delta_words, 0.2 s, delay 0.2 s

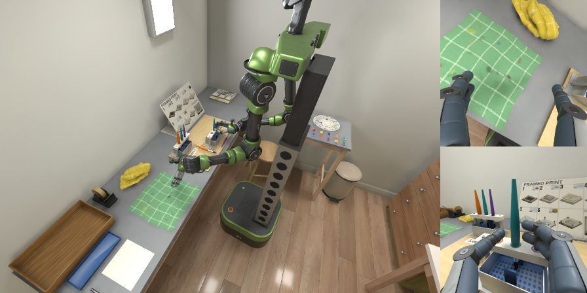R 10 963 1202, -100 -1 5, 5 -6 100, 27, tips 0 -23 146, 12 22 147, -12 21 146. L -218 956 758, -49 87 9, -5 -13 99, 126, tips 0 75 145, 12 -74 147, -12 -74 147. Base. Camera 1906, 3 69 72, 100 -4 0

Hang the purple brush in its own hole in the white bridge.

R right 64 down 10 near 14 tipaway 8 ccw 1 tipright 8 close 1t500501500i500500500m500500500
